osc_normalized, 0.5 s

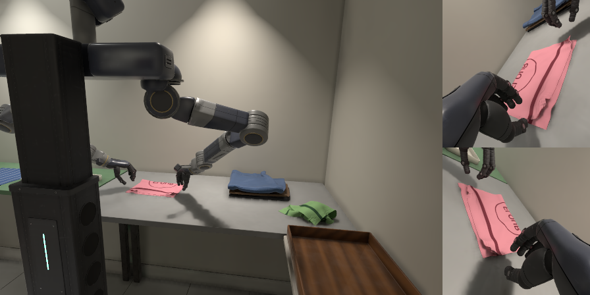R 427 -159 837, 22 22 -95, 69 66 31, 26, tips 15 26 125, 21 67 125, 4 67 125, -13 68 122, -28 70 109. L 446 125 835, 21 -22 -95, -64 70 -30, 25, tips 15 -27 124, 21 -67 125, 4 -67 125, -13 -68 122, -28 -69 109. Base. Camera -645 -504 1259, 97 14 -21, 15 -99 2

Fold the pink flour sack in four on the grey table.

[-0.023, 0.007, 0.013, -0.001, -0.009, 0.000, 0.46, 0.000, 0.000, 0.000, 0.000, 0.000, 0.000, 0.000, 0.000, 0.000, 0.000, 0.000, 0.000, 0.000, 0.000, 0.000, -0.023, 0.007, 0.011, -0.001, -0.009, 0.000, 0.47, 0.000, 0.000, 0.000, 0.000, 0.000, 0.000, 0.000, 0.000, 0.000, 0.000, 0.000, 0.000, 0.000, 0.000, 0.000, -0.010, 0.006, 0.001]
